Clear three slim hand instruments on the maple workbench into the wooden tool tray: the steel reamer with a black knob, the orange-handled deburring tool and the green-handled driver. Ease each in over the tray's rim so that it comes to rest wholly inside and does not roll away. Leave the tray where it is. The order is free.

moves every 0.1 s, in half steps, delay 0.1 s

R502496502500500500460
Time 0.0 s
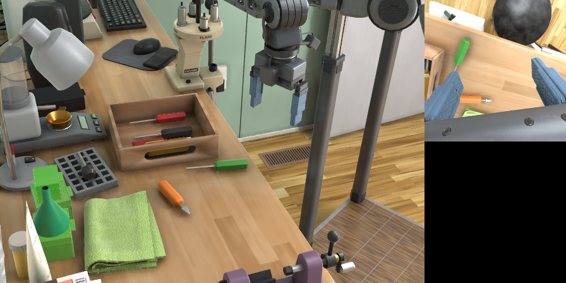C535 R535670519500600499576500435094e508625603

R496506504500502500460
R487520509500506500460
R475536515502514502500
R468546519504526502460
R464552522506534501462
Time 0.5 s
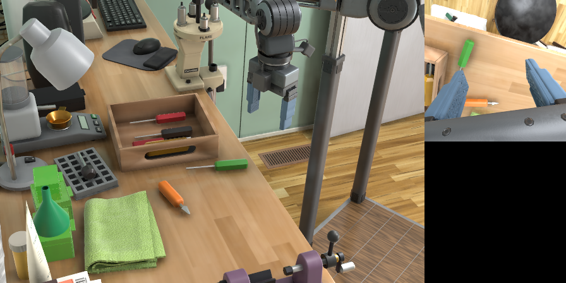C535 R531676521499600500571501429075e508628606

R464552522506536501500
R464550522506536503500
R464550522504536504500
R466552521504536504500e505520514
R466554521506536503500e504518516
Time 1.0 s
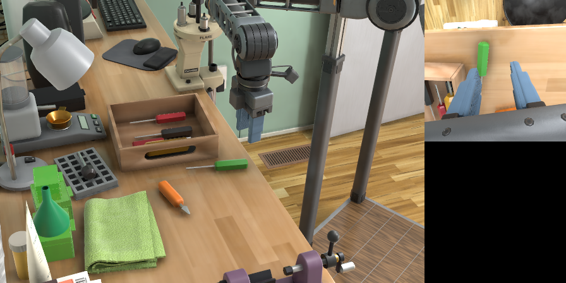C535 R521690527499600506544505410041e509635611

R468554521507532505500
R472558519505530506500
R479554516502522504500
R489548511
R497530506500504502500
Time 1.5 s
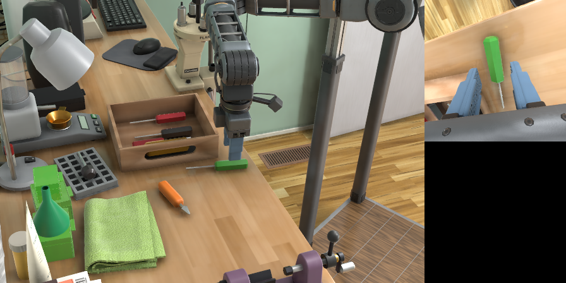C535 R513706532498599510520510402041e511642614

R502512502
hold
hold
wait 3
R504492502
hold
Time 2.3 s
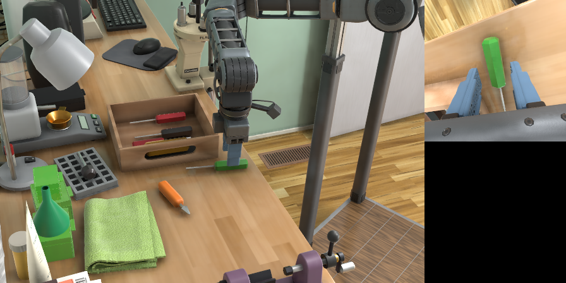C535 R513709532498599510519510402041e511645615

hold
hold
R502500500
R502504502
R502508502
R502508502
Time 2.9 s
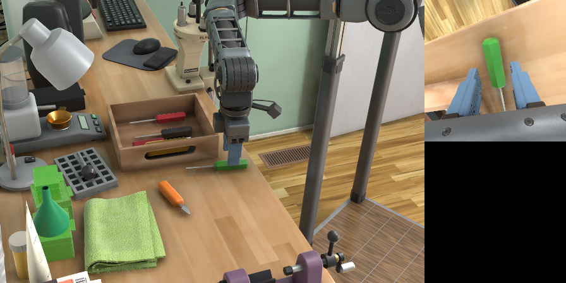C535 R513709532498599510519511402041e511645615

R502508502
R500510502
R500510502
R502508502
R502508502
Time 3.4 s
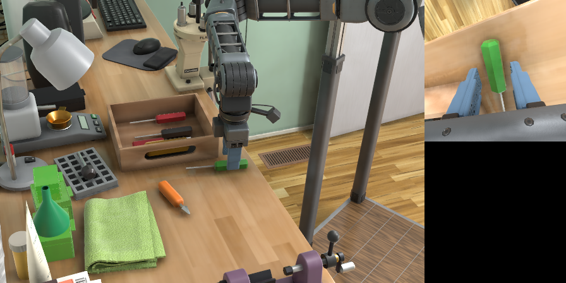C535 R513712532498599510519510402041e512647615

R502508502
R502508502
R500508502
R500508502
R502506502
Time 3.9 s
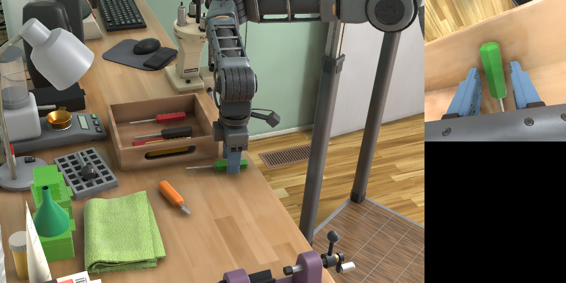C535 R513715532498599510519510402041e512649615

hold
hold
R502496502500500500460
hold
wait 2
R502498500
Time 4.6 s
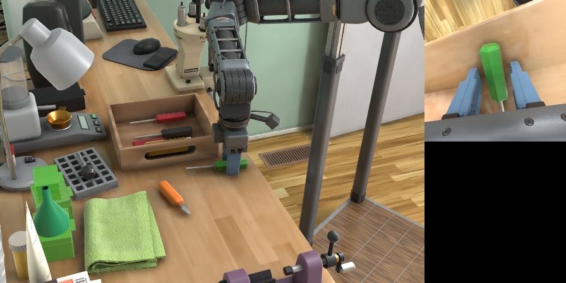C535 R513716533498599510519511402037e512650615

hold
hold
hold
R502476498
R502452496500498500500
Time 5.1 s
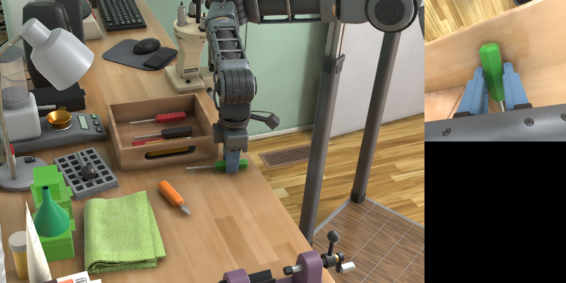C535 R513716533498599511519511402024e512650615

R501424494498492498500e493456495
R497408494498484498500e494444497
R480408506498474496500e499446508
R462424518498468496500e504458524
R437452536496466496500e512474541
